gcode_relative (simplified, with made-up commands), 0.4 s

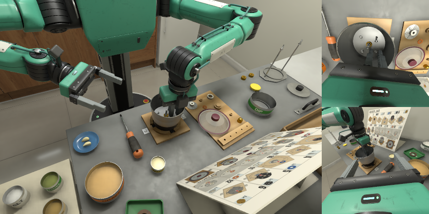R 507 -168 183, 63 73 -26, 76 -65 0, 110. L 579 23 75, 0 0 -100, 14 99 0, 15. Base. Camera 906 -230 550, -58 35 -74, 46 89 6

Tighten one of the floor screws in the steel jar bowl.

T2 G91 G1 X0.1 Y0.2 Z0.5 A0.1 B-0.4 C48.1 S14.7
